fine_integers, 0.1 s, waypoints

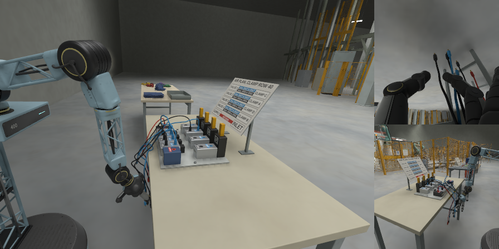R 669 -41 618, 40 36 -84, -55 83 9, 27, tips 0 -26 176, 30 125 157, 0 24 179, -30 124 157. Base. Camera 681 -839 1309, 24 92 -32, 97 -23 5
66868,-4137,61830,-7220,25081,3304,2678,0,-2608,17597,3034,12463,15701,0,2400,17858,-3034,12428,15699,0,0,0

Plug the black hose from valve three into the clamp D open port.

66869,-4101,59181,-7212,25119,3335,2713,0,-2600,17604,3034,12438,15639,0,2392,17863,-3034,12355,15747,-11,0,-1
